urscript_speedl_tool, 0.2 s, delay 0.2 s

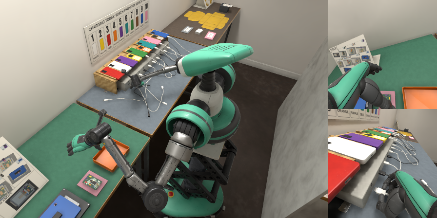R -163 983 1174, -38 90 22, 46 -2 89, 4, tips 18 33 106, 18 60 108, 6 45 63, -10 43 56, -22 42 51. L -297 811 525, 1 98 18, 100 0 -3, 96, tips 15 12 123, 21 -106 124, 4 -106 125, -13 -107 122, -28 -104 102. Base. Camera 1014, 5 72 70, 100 -6 0

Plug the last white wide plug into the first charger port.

speedl(in_tool([0.013, 0.003, 0.007, 0.00, 0.00, 0.00]), a=5) # right
rq_move(255) # right
set_thumb([0.000, 0.000, 0.000]) # right
set_index([0.000, 0.000, 0.000]) # right
set_middle([0.000, 0.000, 0.000]) # right
set_ring([0.000, 0.000, 0.000]) # right
set_little([0.000, 0.000, 0.000]) # right
speedl(in_tool([0.000, 0.000, 0.000, 0.00, 0.00, 0.00]), a=5) # left
rq_move(0) # left
set_thumb([0.000, 0.000, 0.000]) # left
set_index([0.000, 0.000, 0.000]) # left
set_middle([0.000, 0.000, 0.000]) # left
set_ring([0.000, 0.000, 0.000]) # left
set_little([0.000, 0.000, 0.000]) # left
set_base([0.000, 0.000, 0.00])
